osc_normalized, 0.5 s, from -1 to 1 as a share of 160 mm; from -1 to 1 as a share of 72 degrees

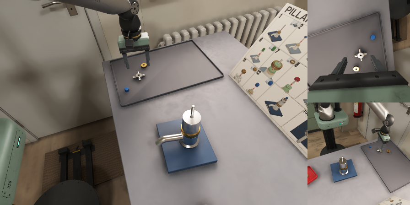R 606 293 93, 0 0 -100, -98 21 0, 73. Base. Camera 527 -292 530, 13 63 -76, 95 -31 -9

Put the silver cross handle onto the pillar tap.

[-0.019, 0.090, -0.273, 0.005, 0.001, 0.060, -0.32, 0.000, 0.000, 0.000]
